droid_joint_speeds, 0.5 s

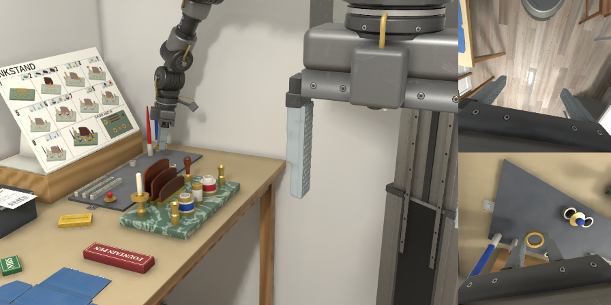R joints 29 84 -109 64 -1 17 111, 180 -788 865, 16 -7 -98, 34 94 -1, 36. L joints 121 40 -127 85 -76 25 161, 569 394 1233, 0 0 -100, -50 87 0, 110. Torso joints 921. Base. Camera 858 633 1398, -52 -79 -34, -83 55 -1

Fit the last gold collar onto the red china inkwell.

[0.08, 0.30, 0.19, 1.07, -0.27, -0.76, -0.14, 0.73, 0.00, -0.01, 0.00, -0.01, 0.00, 0.00, 0.01, 0.00, 0.000, 0.000, 0.000, 0.000]
